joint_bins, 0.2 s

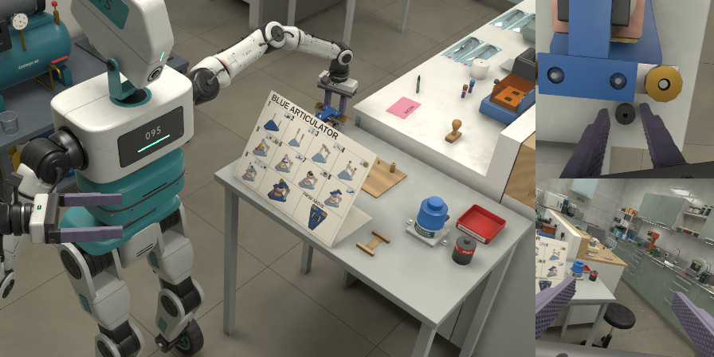R joints 5 39 54 136 -63 82 -28, 340 -254 1246, 59 80 -7, 79 -56 23, 128. L joints 38 101 -90 44 137 -64 35, 116 812 870, 0 0 -100, -97 -23 0, 40. Torso joints 389. Base. Camera 1235 -819 2218, -50 58 -64, 73 68 5

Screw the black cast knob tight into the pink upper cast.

128 128 128 128 128 128 128 255 129 122 122 122 134 130 124 80 128 128 128 128
